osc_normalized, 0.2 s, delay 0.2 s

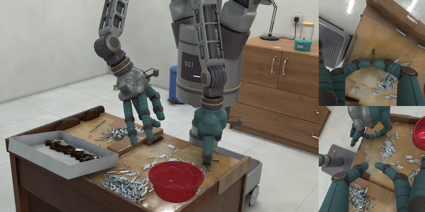R 675 178 153, -36 43 -83, 91 36 -21, 22, tips 0 -27 232, 37 165 206, 0 23 234, -37 165 206. L 588 370 3, -3 -1 -100, 87 48 -4, 7, tips 0 19 208, 37 -164 207, 0 -16 211, -37 -164 206. Camera 1824 1073 757, -74 -57 -35, -62 78 3

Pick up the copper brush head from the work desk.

[0.000, 0.000, 0.000, 0.000, 0.000, 0.000, 0.78, 0.000, 0.000, 0.000, 0.000, 0.000, 0.000, 0.000, 0.000, 0.000, 0.000, 0.000, 0.000, 0.000, 0.000, 0.000, 0.000, 0.000, 0.000, 1.00, 0.000, -0.010, 0.000, 0.000, 0.000, 0.000, 0.000, 0.010, 0.000, 0.000, 0.000, 0.000]
